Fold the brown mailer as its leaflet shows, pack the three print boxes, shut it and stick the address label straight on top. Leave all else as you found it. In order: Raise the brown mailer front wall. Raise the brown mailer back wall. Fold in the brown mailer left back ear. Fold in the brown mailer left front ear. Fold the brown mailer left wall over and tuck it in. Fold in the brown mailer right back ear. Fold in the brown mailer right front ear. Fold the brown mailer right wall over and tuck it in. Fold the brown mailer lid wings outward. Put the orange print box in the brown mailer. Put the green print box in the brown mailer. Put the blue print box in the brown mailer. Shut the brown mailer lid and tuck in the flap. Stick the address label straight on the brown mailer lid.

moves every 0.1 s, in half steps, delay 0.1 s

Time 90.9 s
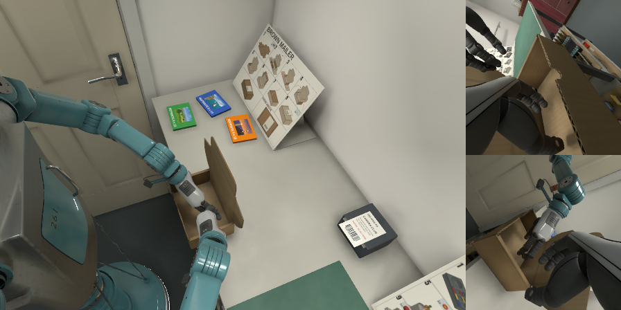C553 R499701341530590533459481589048t516516624i521580626m504578625e474655239 L486726373535591524439502579057t515489625i521417626m504417625e397680425

R532428449536490557500 L514522454500514500500
R532432459536492559500 L499536479
R533444478532496560500 L487542501
R534462505521502561500 L485538508i501498500
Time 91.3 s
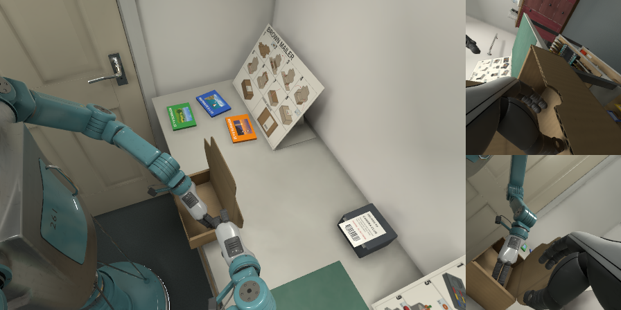C553 R504687332491583555469445577051t516514624i521580625m504580625e470658236 L488729365538590521446504584057t513489624i519419625m504417625e402680420

R538480527513506561500 Li502498500
R537488539508508562500 Lt505502500
R537488541508510562500
R535488540507510560500e511518569 Lt507502501i503498501
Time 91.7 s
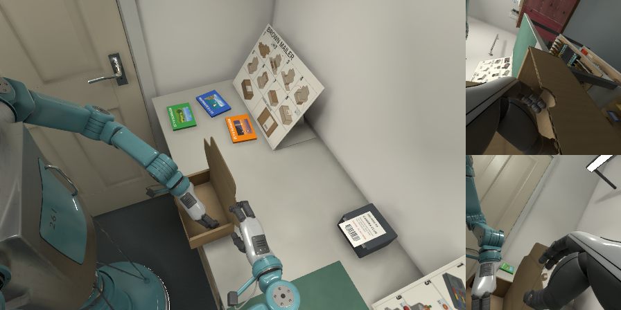C553 R510681338459565564502430572051t516514624i521580625m504580625e474661249 L488729365539590521446504584057t511489624i518417625m504417625e401681420

R526490548506508553500e504522569 Li504498501
R502496569504506538500e496524561 Lt508503501
R482502582506504516500e491522547 Lt509503501i505498500
R472506573508502494500 Lt509503501
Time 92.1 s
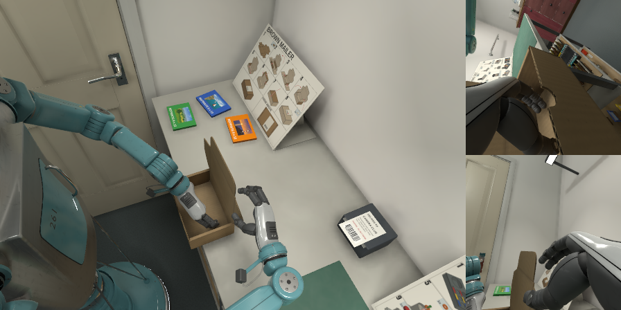C553 R511678350444546569528432568051t516514624i521580625m504580625e475665263 L488729366539590521446504584057t512489624i519417625m504417625e401681420

R473508553510502478500 Lt510503501i505498501
R483506526513500468500 Lt510504501i506498501
R488506507516500465500 Lt510504501
R490504497516500463500 Lt510504501
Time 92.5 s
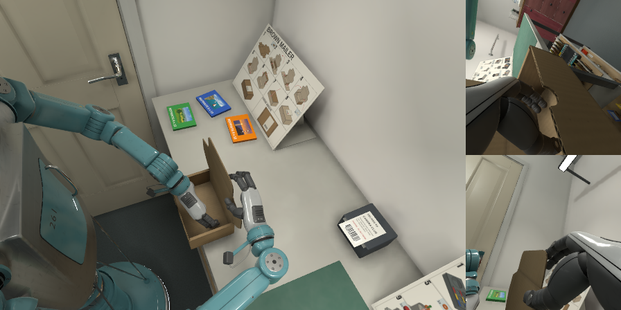C553 R507679359452548573517423562051t516514624i521580625m504580625e473669268 L488729366539590521446504584057t513489624i521417625m504417625e401681420

R490504497514500464500 Li505498501
R490502497514500464500 Lt510505500
R490504497516500465500t499500501e492508490
R490506497516498465500t498500501 Lt510505500
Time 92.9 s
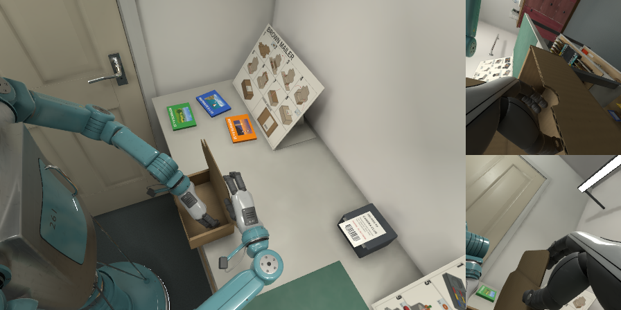C553 R504679359465551579495415552052t517513624i521580625m504580625e471672267 L488729366539590521446504584057t514489625i521418626m504417625e401681420

R490508499514498464500t496500500
R490510499514500462500t495500500i501499500 Li504496500
R490512499516498463500t494500500
R490516499516498463500t492499500i502498500 Lt511505500
